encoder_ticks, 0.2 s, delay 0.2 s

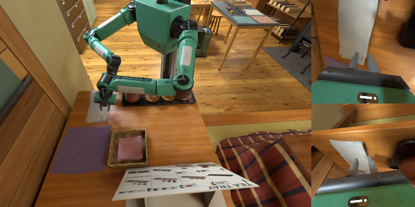R joints 68 19 -86 105 -141 79 35, 583 49 47, 50 19 -84, -72 63 -29, 30. L joints 73 37 -81 89 74 -74 -78, 682 169 54, 20 -17 -97, -75 61 -26, 30. Torso joints 530. Base. Camera 837 745 725, -46 -45 -76, -72 69 2
2822,2259,1068,3248,443,2945,2448,30,2884,2473,1131,3061,2891,1206,1157,30,530,0,0,2048

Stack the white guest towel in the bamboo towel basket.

2832,2287,1096,3280,481,2940,2443,30,2919,2437,1123,3036,2907,1143,1277,30,531,0,0,2048
